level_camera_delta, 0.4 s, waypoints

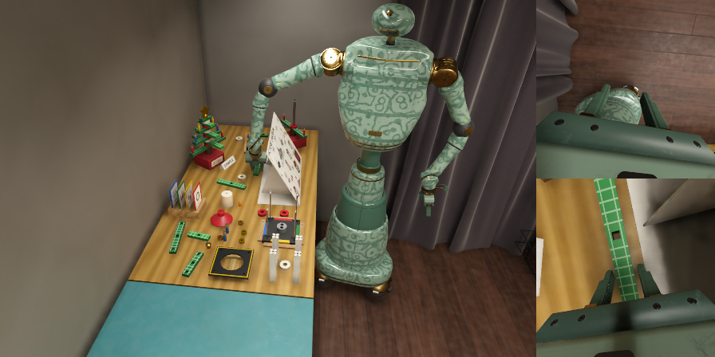R -58 1156 1793, 3 94 33, 100 0 -10, 41. L 850 1296 1604, 20 98 -1, -26 4 -96, 54. Base. Camera 1954, 0 56 83, 100 0 0

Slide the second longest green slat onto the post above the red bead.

R500501500500500500460 L500500500 B500500500
